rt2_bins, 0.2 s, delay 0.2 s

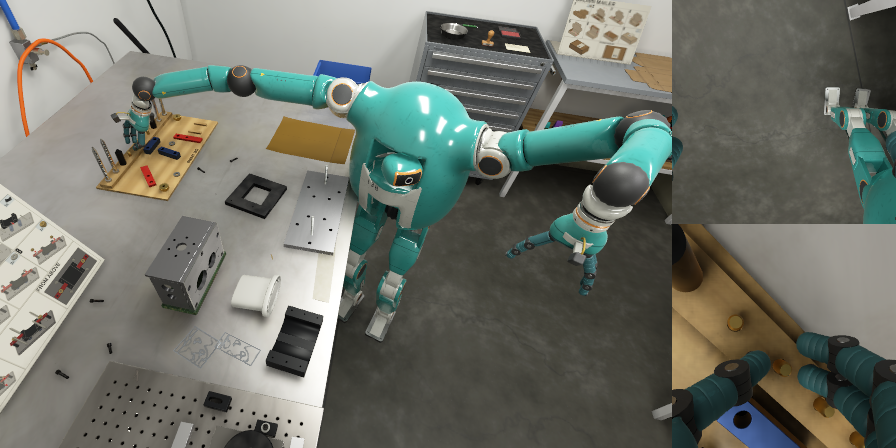R 377 -864 946, 23 -37 -90, -35 -90 27, 16, tips 0 -17 145, 12 16 147, -12 16 147. L 352 435 1193, 0 1 -100, 0 -100 -1, 126, tips 0 75 145, 12 -74 147, -12 -74 147. Base. Camera 984 243 1804, -60 -29 -75, -51 86 8

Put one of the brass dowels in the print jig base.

0 128 128 128 128 128 128 224 128 129 128 128 126 128 128 126 128 128 128 128 128 128 128 0 128 128 128 128 128 128 128 128 128 128 128 128
